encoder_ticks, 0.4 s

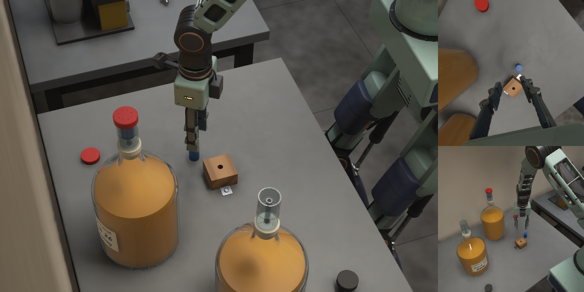R joints -18 48 -21 106 31 32 6, 509 15 129, 0 1 -100, -50 -87 -1, 50. Torso joints 399. Base. Camera 735 969 1286, -17 -61 -77, -97 26 1
1843,2595,1808,3250,2405,2414,2120,50,399,0,0,2048

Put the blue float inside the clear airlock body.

1923,2653,1846,3229,2424,2367,2058,49,400,0,0,2048
